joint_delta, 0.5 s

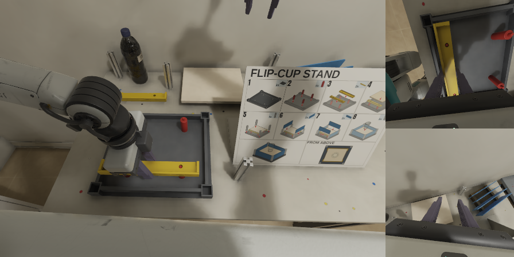R joints 112 16 -102 66 -101 82 -108, 683 -152 1121, 53 -21 -82, -38 -93 0, 50. L joints 104 42 -118 133 -96 64 1, 309 131 881, 0 -10 -99, 100 3 0, 37. Torso joints 374. Base. Head 3 56. Camera 141 4 1330, 56 3 -83, 5 -100 0

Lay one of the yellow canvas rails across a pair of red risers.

L500500500500499500500529 E500500
